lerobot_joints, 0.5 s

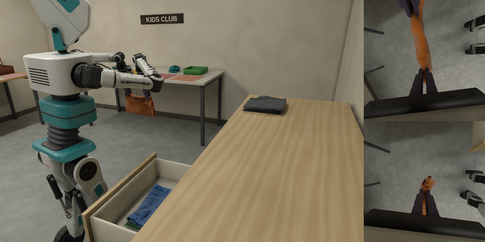R joints 74 21 -65 90 63 -102 -28, 539 -89 987, 21 0 -98, -98 4 -21, 9. L joints 93 24 -92 89 -98 85 -26, 539 89 987, 21 1 -98, -98 3 -21, 9. Torso joints 402. Base. Camera -619 -1207 1436, 75 55 -36, 58 -81 -3
{"right_j1.pos": 73.6, "right_j2.pos": 21.0, "right_j3.pos": -64.8, "right_j4.pos": 89.6, "right_j5.pos": 62.8, "right_j6.pos": -102.3, "right_j7.pos": -28.3, "right_grip.pos": 7, "left_j1.pos": 92.8, "left_j2.pos": 24.2, "left_j3.pos": -91.5, "left_j4.pos": 89.1, "left_j5.pos": -98.5, "left_j6.pos": 85.1, "left_j7.pos": -26.2, "left_grip.pos": 7, "t1.pos": 401.7, "forward.pos": 0.0, "left.pos": 0.0, "turn_left.pos": 0.0}

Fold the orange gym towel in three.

{"right_j1.pos": 73.6, "right_j2.pos": 21.0, "right_j3.pos": -64.7, "right_j4.pos": 89.6, "right_j5.pos": 63.0, "right_j6.pos": -102.5, "right_j7.pos": -28.5, "right_grip.pos": 5, "left_j1.pos": 92.9, "left_j2.pos": 24.1, "left_j3.pos": -91.5, "left_j4.pos": 89.1, "left_j5.pos": -98.4, "left_j6.pos": 85.2, "left_j7.pos": -26.1, "left_grip.pos": 6, "t1.pos": 401.7, "forward.pos": 1.5, "left.pos": 0.0, "turn_left.pos": -5.3}
